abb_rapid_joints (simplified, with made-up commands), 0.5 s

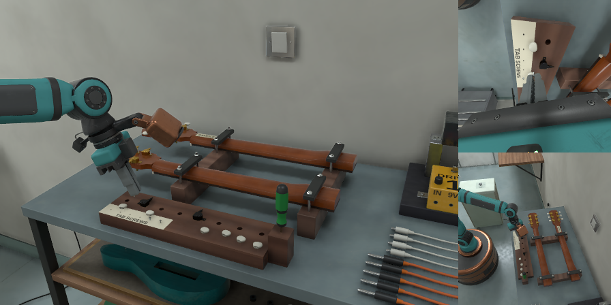R joints 25 -3 105 -16 66 55, 595 -305 90, 9 -32 -95, 96 27 0, 3. Base. Camera -72 -845 555, 83 37 -42, 39 -92 -4
MoveAbsJ [24.5,-2.6,104.9,-16.0,65.9,55.0], v10, fine, tool0;
g_MoveTo 3.4;
Set_base [0.0,0.0,0.0];

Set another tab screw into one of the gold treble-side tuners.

MoveAbsJ [14.0,2.3,95.9,-18.6,76.4,74.2], v300, fine, tool0;
g_MoveTo 0.4;
Set_base [-0.2,0.0,0.0];
